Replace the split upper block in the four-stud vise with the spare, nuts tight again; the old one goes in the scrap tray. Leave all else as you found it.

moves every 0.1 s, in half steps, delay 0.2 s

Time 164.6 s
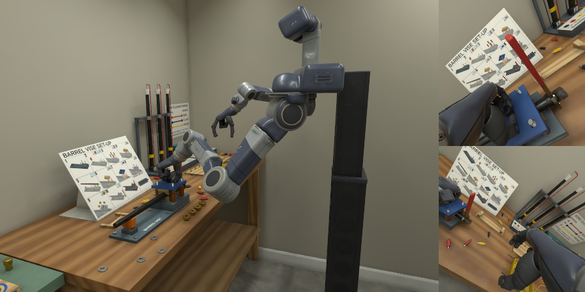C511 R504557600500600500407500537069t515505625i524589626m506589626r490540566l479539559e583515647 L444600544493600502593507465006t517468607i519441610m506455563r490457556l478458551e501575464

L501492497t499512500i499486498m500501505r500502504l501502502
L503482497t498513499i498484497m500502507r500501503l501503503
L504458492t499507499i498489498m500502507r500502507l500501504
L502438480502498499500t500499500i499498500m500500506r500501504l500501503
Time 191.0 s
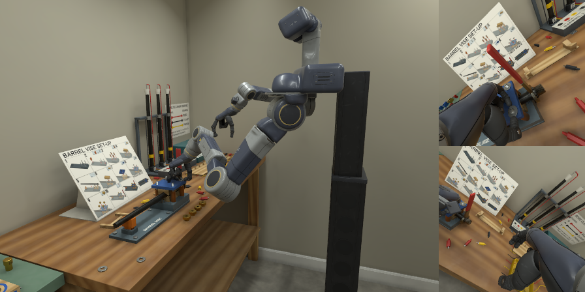C511 R504558600500600500407500537069t515505625i524589626m506589626r490540566l479539559e583515647 L456600548500600500596500472015t517474607i518434608m506455563r490458556l478458551e502577470

Lt500502499i499493499m500500506r500502507l501502506
Li500499500m500500506r500501504l500500503
Li500502500r500499503l500500503
Lt500499500m500500503r500500502l500500502
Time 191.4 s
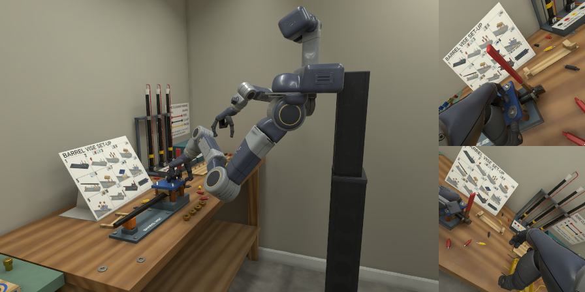C511 R504558600500600500407500537069t515505625i524589626m506589626r490540566l479539559e583515647 L456600549500600500596500472025t516480607i516426607m506456568r490458559l478459554e501577470

Lr500501503
Lm500500501
L501498497l501500501
L501496497
L501492497
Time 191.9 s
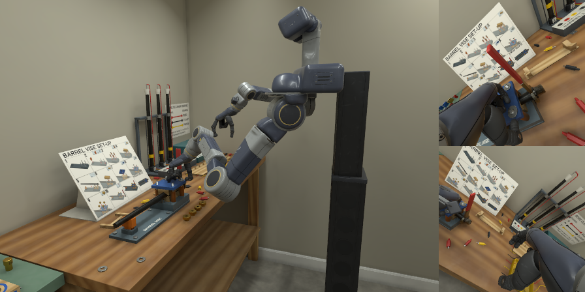C511 R504558600500600500407500537069t515505625i524589626m506589626r490540566l479539559e583515647 L456600549500600500596500472023t516479606i517427607m506456574r490460565l478460558e501577470

L502488499l500501501
L501482497
L500460485
L498442467e484482484
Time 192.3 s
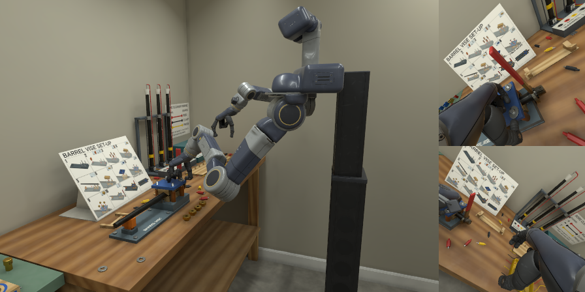C511 R504558600500600500407500537069t515505625i524589626m506589626r490540566l479539559e583515647 L456599548500600500596500472023t516479606i517427607m506456574r490460566l479460559e501576470

L494460428500498500500e505496456
L489488390500496500500e535516432
L488504374500494500500e554528426
L488506374500494500500e561526433
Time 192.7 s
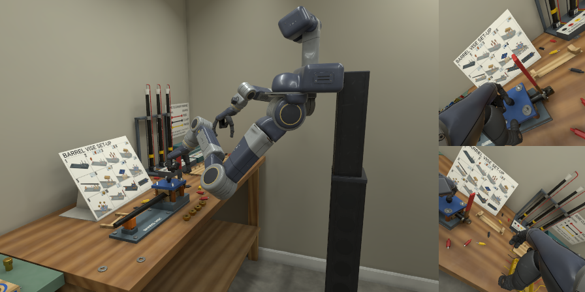C511 R504558600500600500407500537069t515505625i524589626m506589626r490540566l479539559e583515647 L455590541500600500596500472023t516479606i517427607m506456574r490460566l478461560e500574465

L488512376499494498500e566524442
L487520378499494498500e569524453
L484528381500492500500e570524463
L482532382498490501500e568520475
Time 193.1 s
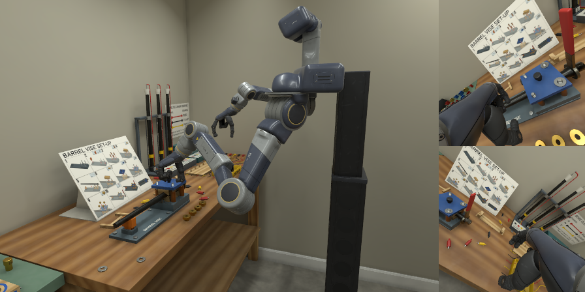C511 R504557600500600500407500537069t515505625i524589626m506589626r490540566l479539559e583515647 L451591513500600501597500477023t516479606i517427607m506456574r490460566l478461560e513580450

L484534381498490501500e562516483
L484536381500490500500e554512485
L484536381500490500500e544506486
L482534382500490500500
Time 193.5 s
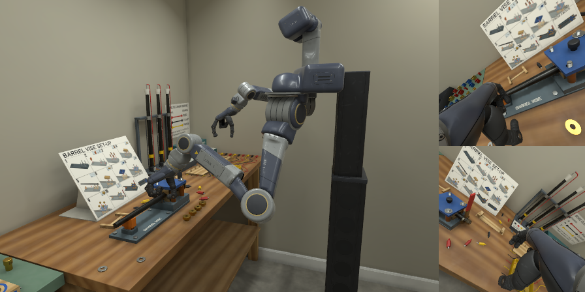C511 R504557600500600500407500537069t515505625i524589626m506589626r490540566l479539559e583515647 L448597491500600500598500482023t516479606i517427607m506456574r490460566l478461560e529585444

L482534384500490500500
L484534388498490501500
L486536402498490501500
L490540421500492500500e511494488
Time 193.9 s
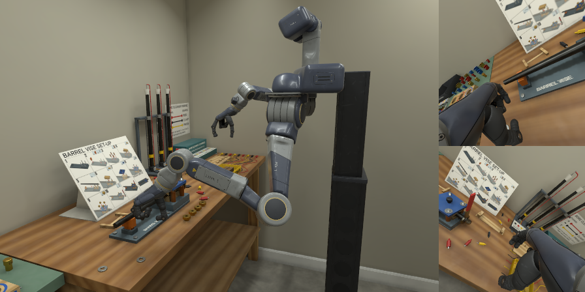C511 R504557600500600500407500537069t515505625i524589626m506589626r490540566l479539559e583515647 L442606462501600501600500490023t516479606i517427607m506456574r490460566l478461560e537586441

L495546451500494500500e511500496
L500548479e511508509
L503540495498498501500e509510514
L502526499e505506511
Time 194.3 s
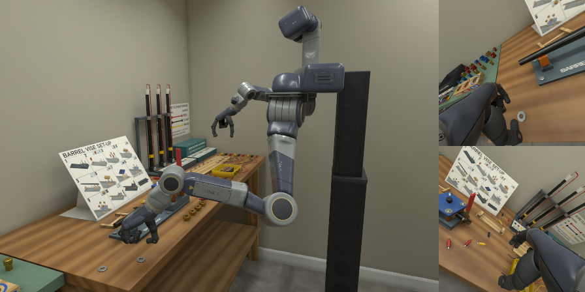C511 R504557600500600500407500537069t515505625i524589626m506589626r490540566l479539559e583515647 L440614445501600501600499496023t516479606i517427607m506456574r490460566l478461560e539586439

L503514501e504502505
hold
hold
hold
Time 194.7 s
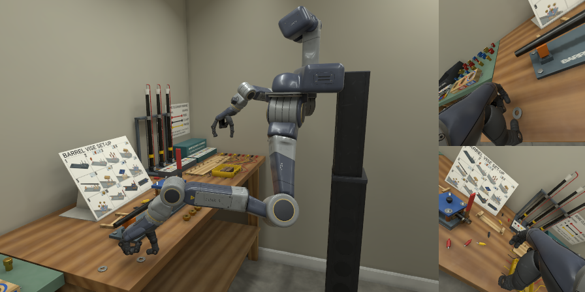C511 R504557600500600500407500537069t515505625i524589626m506589626r490540566l479539559e583515647 L439622444501600500600499497023t516479606i517427607m506456574r490460566l478461560e541587441

hold
hold
L501498502
hold
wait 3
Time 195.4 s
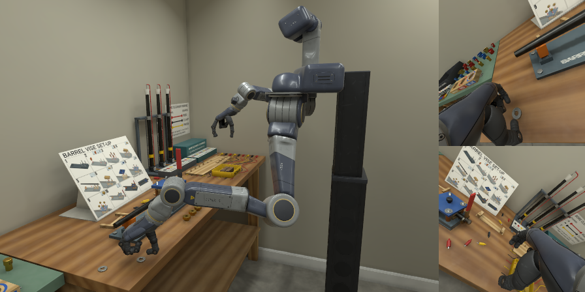C511 R504557600500600500407500537069t515505625i524589626m506589626r490540566l479539559e583515647 L439622444501600500600499497023t516479606i517427607m506456574r490460566l478461560e541587441

L501502502
L501508502
L502510499
L502510499
L502510499
L503508501
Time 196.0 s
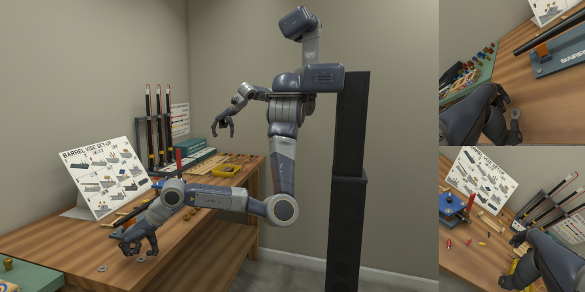C511 R504557600500600500407500537069t515505625i524589626m506589626r490540566l479539559e583515647 L439624444501600500600499497023t516479606i517427607m506456574r490460566l478461560e541587441

L503506501
L502506499
L502506499
L502506499
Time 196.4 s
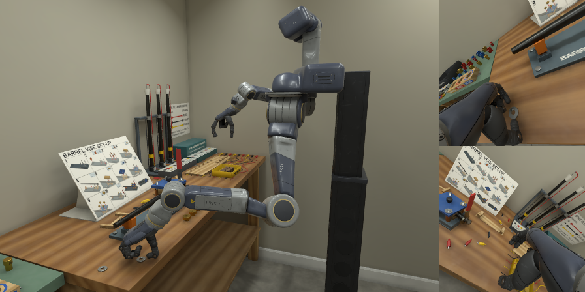C511 R504557600500600500407500537069t515505625i524589626m506589626r490540566l479539559e583515647 L439626444501600500600499497023t516479606i517427607m506456574r490460566l478461560e541588442

L502504499
L502502499
L503502501
L503502501
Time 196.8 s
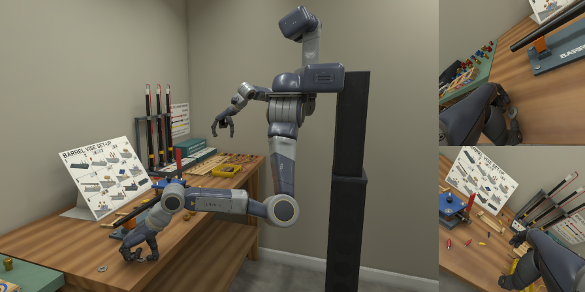C511 R504557600500600500407500537069t515505625i524589626m506589626r490540566l479539559e583515647 L439627444501600500600499497023t516479606i517427607m506456574r490460566l478461560e542588442

Li500500501
hold
L502502499
hold
Lt501495500i501504501
hold
L503500501i500505500
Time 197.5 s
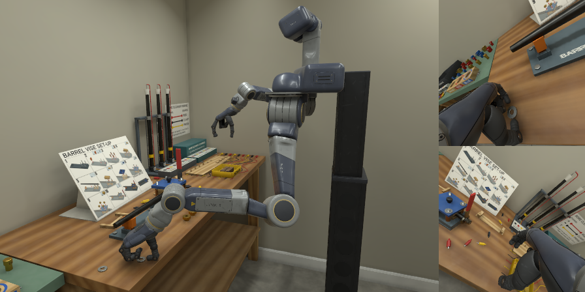C511 R504557600500600500407500537069t515505625i524589626m506589626r490540566l479539559e582515647 L439627444500600500600500497022t516479606i517427607m506456574r490460566l478461560e542588443

Li500505500
Lt500499500
Lt500498500i500504501
Lt500497500i500504501
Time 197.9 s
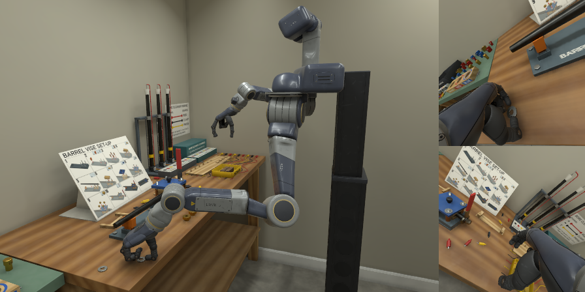C511 R504558600500600500407500537069t515505625i524589626m506589626r490540566l479539559e583515647 L439627444500600500600500497014t517474606i517433607m506456574r490460566l478461560e542588443

Lt500497500i500504501
Lt500501500i500501500
Lt500498499i500502499m500500499r500500499l501499499
Lt500497498i500503498m500500497r500500497l501500497
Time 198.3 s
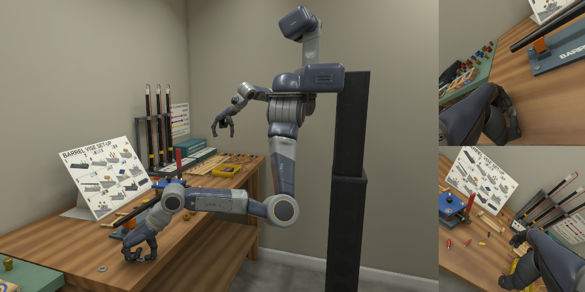C511 R504557600500600500407500537069t515505625i524589626m506589626r490540566l479539559e583515647 L439627444500600500600500497011t517472607i518436608m506456574r490460566l478461560e542588443

Ll501500497
Lt501496498i501505498m500500497r500500497l501500497
Lm500500497r500500497l501500497
Lm500500497
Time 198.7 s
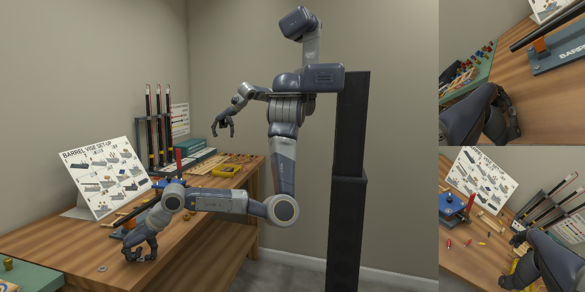C511 R504557600500600500407500537069t515505625i524589626m506589626r490540566l479539559e583515647 L439627444501600500600499497011t517472606i518436607m507456571r490460563l479461557e542588443

Lt500496498m500500497r500500497l500500498
hold
L502496499m500500497r500499497l500499498
L502490499
L501484497m500500497r500499498l500499498
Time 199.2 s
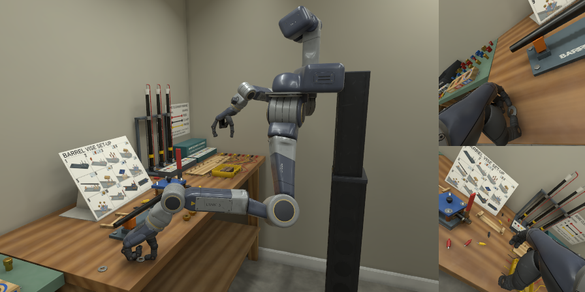C511 R504557600500600500407500537069t515505625i524589626m506589626r490540566l479539559e582515647 L439627444501600500600499497011t518472606i518436607m507456567r490460560l479461554e542588443

L502480499
L502478499
L502474499i501506498m500499499r500499499l500499499
L503462503
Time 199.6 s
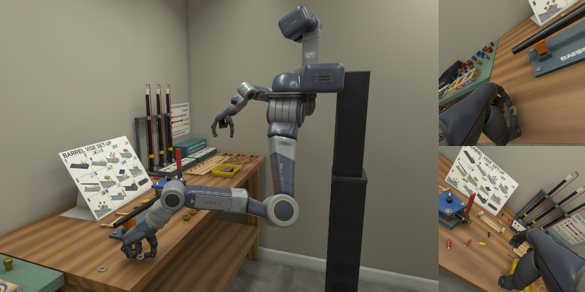C511 R503557600500600500407500537069t515505625i524589626m506589626r490540566l479539559e583515647 L439625444501600500600499497011t518471606i518436608m507456564r490459557l478460552e541588442

L504442511501504502500
L502436533500506500500r499498499
L499440565500508500500e472486486
L495450590500510500500
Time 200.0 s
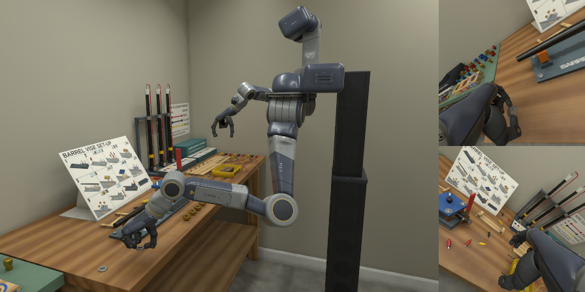C511 R504557600500600500407500537069t515505625i524589626m506589626r490540566l479539559e583515647 L439618445500600500600500497011t518471607i518436608m507455563r490459556l478459551e540586440

L492460601500510500500
L491466605500510500500
L491468605500510500500
L491468604502510499500e443480505
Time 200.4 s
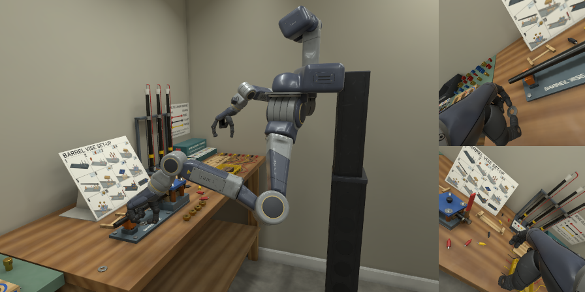C511 R504557600500600500407500537069t515505625i524589626m506589626r490540566l479539559e583515647 L438605463500600500599500489011t518471607i518436608m507455563r490457556l478459551e533584439

L492466603502510499500e437476507
L492466603501510502500e434476517
L491468604501510502500e432474525
L491468605500510500500e430470532
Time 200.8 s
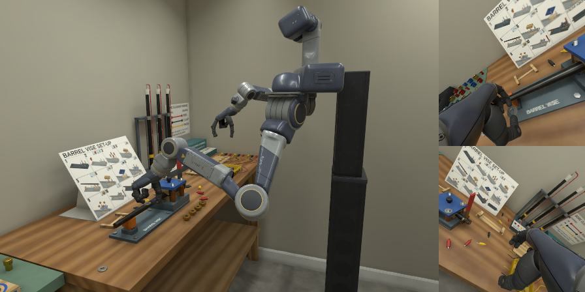C511 R504557600500600500407500537069t515505625i524589626m506589626r490540566l479539559e583515647 L437598486501600500598499482011t518471607i518436608m507455563r490457556l478459551e520580441

L491470605502510499500e433468540
L493476605503512501500e439470546
L492484603501512502500e445472551
L493492597501512502500e452474553
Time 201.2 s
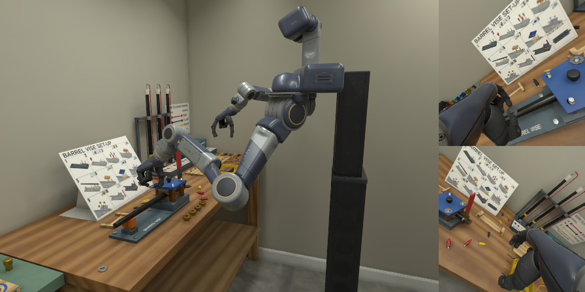C511 R504557600500600500407500537069t515505625i524589626m506589626r490540566l479539559e583514647 L435591510500600500597500474011t518471607i518436608m507455563r490457556l478459551e506574448

L494496588500510500500e461476550
L495504571500508500500
L497516551503506501500
L501522529503504501500
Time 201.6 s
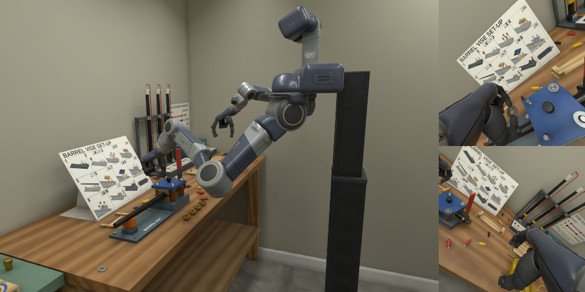C511 R504558600500600500407500537069t515505625i524589626m506589626r490540566l479539559e583515647 L433590531500600500594499466011t518471607i518436608m507455563r490457556l478459551e495568460

L503522510
L502514499
L501506497
hold
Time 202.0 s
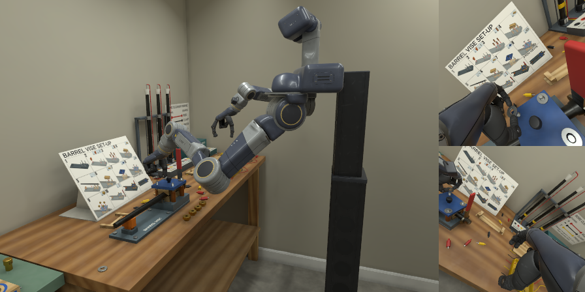C511 R504558600500600500407500537069t515505625i524589626m506589626r490540566l479539559e583515647 L433593539500600500593500463011t518471607i518436608m507455563r490457556l478459551e494568464

hold
hold
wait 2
L503500495
hold
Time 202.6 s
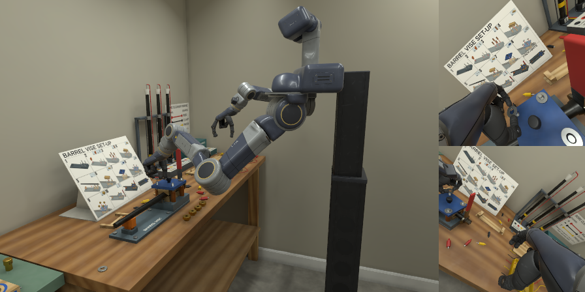C511 R504558600500600500407500537069t515505625i524589626m506589626r490540566l479539559e583515647 L432595539500600500593500463011t518471607i518436608m507455563r490457556l478459551e495569464

L501498497
hold
hold
L501502497
L501504497
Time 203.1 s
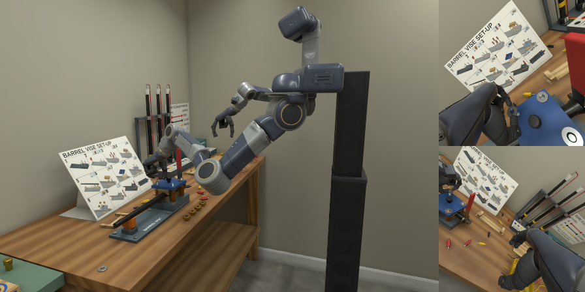C511 R504558600500600500407500537069t515505625i524589626m506589626r490540566l479539559e583515647 L433595539500600500593500463011t518471607i518436608m507455563r490457556l478459551e495569464

L501506497
L501506497
L502506499
L502504499
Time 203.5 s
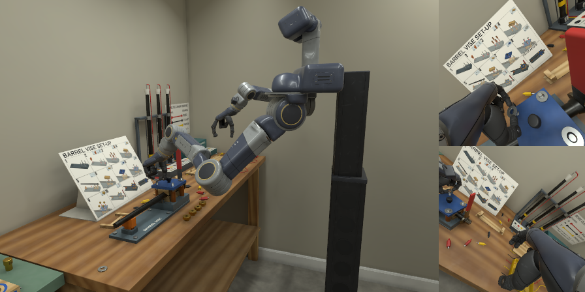C511 R504558600500600500407500537069t515505625i524589626m506589626r490540566l479539559e583515647 L432596539500600500593500463011t518471607i518436608m507455563r490457556l478459551e495569464

L502504499
L501504497
L501506497
L501506497
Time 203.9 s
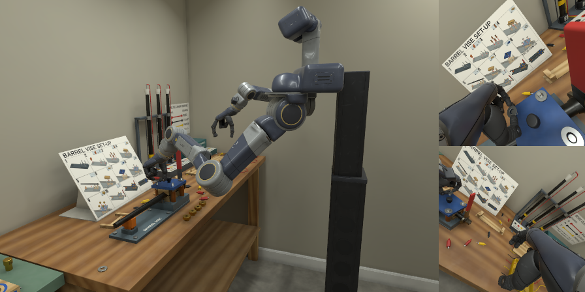C511 R504558600500600500407500537069t515505625i524589626m506589626r490540566l479539559e583515647 L432597539500600501593500463011t518471607i518436608m507455563r490457556l478459551e496570464

L501506497
L501506497
L501506497
L501506497
